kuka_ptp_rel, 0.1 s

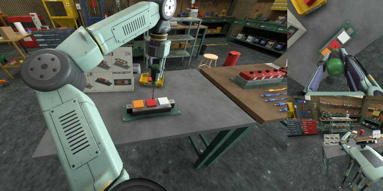R joints -38 120 71 88 61 107 -19, 688 -114 240, 2 2 -100, -65 -76 -2, 28. Torso joints 618. Base. Head -7 40. Camera 241 -10 497, 76 -9 -64, -11 -99 0

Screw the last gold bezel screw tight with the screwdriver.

PTP_REL {A1 2.00, A2 0.23, A3 0.61, A4 -0.87, A5 0.43, A6 0.42, A7 -12.28}
GRIP(21.9)
SET_torso({t1 -1.0})
